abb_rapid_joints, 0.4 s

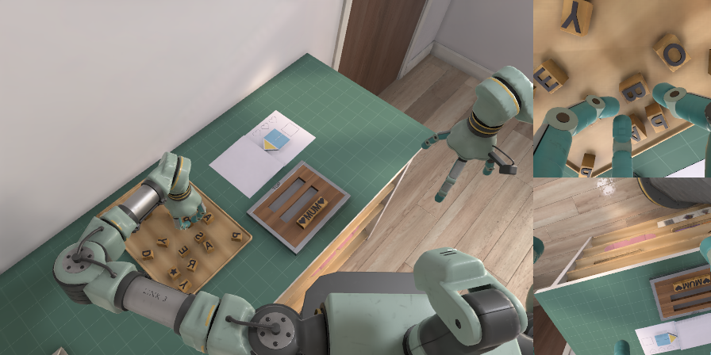R joints 111 40 -82 110 -115 131 116, 423 -179 307, 0 0 -100, 0 100 0, 142, tips 0 -82 147, 71 41 147, -71 41 147. L joints 81 75 -90 106 -125 99 40, 416 448 55, 0 0 -100, 78 63 0, 26, tips 0 39 147, 10 -6 147, -10 -6 147. Torso joints 380. Base. Camera -81 235 1046, 54 0 -84, 1 -100 1
T_ROB_R: MoveAbsJ [111.1,40.1,-82.1,109.8,-114.6,131.1,116.1], vmax, fine, tool0;
T_ROB_R: g_MoveTo 142.1;
T_ROB_R: Set_thumb [0.0,-81.8,146.7];
T_ROB_R: Set_index [70.7,40.7,146.7];
T_ROB_R: Set_middle [-70.8,40.7,146.7];
T_ROB_L: MoveAbsJ [80.7,75.2,-89.8,105.7,-125.0,98.6,39.8], vmax, fine, tool0;
T_ROB_L: g_MoveTo 25.9;
T_ROB_L: Set_thumb [0.0,39.4,146.7];
T_ROB_L: Set_index [9.8,-5.9,147.1];
T_ROB_L: Set_middle [-10.5,-6.0,147.0];
Set_torso [380.0];
Set_base [0.0,0.0,0.0];

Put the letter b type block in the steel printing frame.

T_ROB_L: MoveAbsJ [77.8,75.0,-90.0,105.8,-125.2,94.8,42.5], vmax, fine, tool0;
T_ROB_L: g_MoveTo 25.4;
T_ROB_L: Set_thumb [0.0,39.1,146.7];
T_ROB_L: Set_index [9.7,-5.7,147.1];
T_ROB_L: Set_middle [-10.4,-6.0,147.0];
